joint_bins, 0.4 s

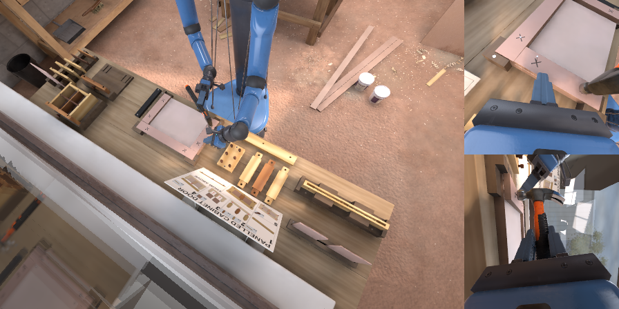R joints -53 -16 107 76 30 0, 433 73 863, 91 40 13, -20 15 97, 29. L joints 18 16 95 49 -100 109, 567 200 818, 29 -68 -67, -92 -39 0, 0. Torso joints 566. Base. Camera 813 585 1739, -26 -25 -93, -54 84 -7

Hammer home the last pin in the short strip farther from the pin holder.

128 128 128 126 129 131 1 128 128 129 128 128 128 0 128 128 128 128
